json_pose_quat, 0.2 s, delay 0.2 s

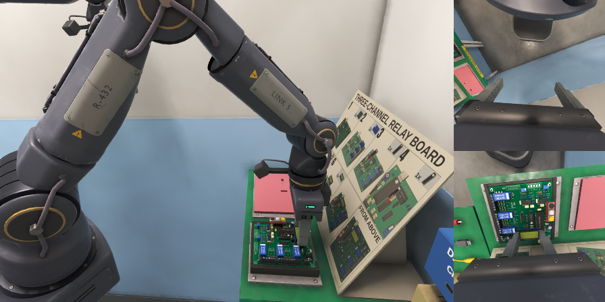R 377 -519 53, 0 0 -100, 90 43 0, 40. L 376 -14 319, 0 0 -100, 0 100 0, 110. Base. Camera -75 -631 460, 76 49 -43, 52 -85 -4
{"right": {"position": [0.377, -0.519, 0.053], "rotation": [0.001, -0.534, -0.846, 0.000], "gripper": 0.040}, "left": {"position": [0.376, -0.014, 0.319], "rotation": [0.000, 0.000, -1.000, 0.000], "gripper": 0.110}, "base": [0.000, 0.000, 0.000]}

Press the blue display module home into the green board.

{"right": {"position": [0.377, -0.520, 0.053], "rotation": [0.002, -0.534, -0.846, 0.000], "gripper": 0.055}, "left": {"position": [0.378, -0.016, 0.319], "rotation": [0.001, 0.000, -1.000, -0.001]}}
